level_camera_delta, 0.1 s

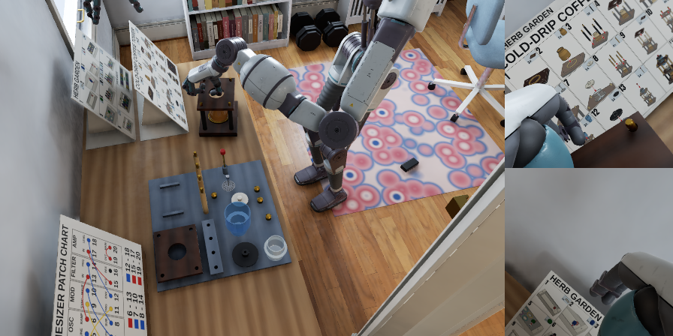R -440 700 1150, 0 100 0, -91 0 -41, 119, tips 21 -14 152, 30 130 154, 6 130 155. L -190 1019 1107, -1 100 -1, 100 1 0, 30, tips 24 -24 133, 24 -92 135, 9 -56 86. Base. Camera 1162, 0 80 60, 100 1 0

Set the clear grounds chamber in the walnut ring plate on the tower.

R500500500t500500500i500500500m500500500 L500487500500500500499t500500500i500500500m500501506 B500500500
